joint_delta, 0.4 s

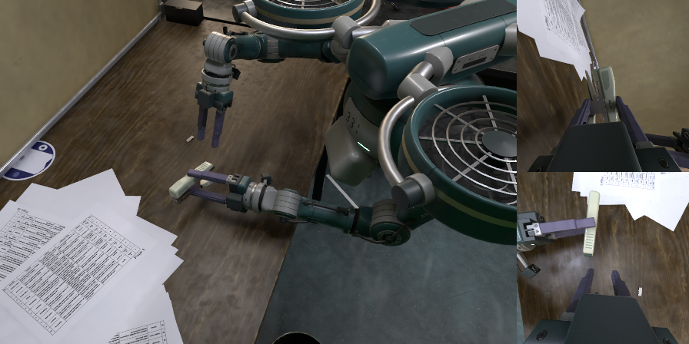R joints 44 58 -26 112 73 -100 6, 368 -263 117, 28 15 -95, 49 -87 0, 34. L joints 18 -13 -39 71 29 -7 53, 440 -177 76, 71 -70 -6, -8 -17 98, 46. Torso joints 446. Camera 576 462 834, -28 -60 -75, -90 43 0

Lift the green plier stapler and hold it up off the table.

R564436398474469480547500 L533486441393544653528491
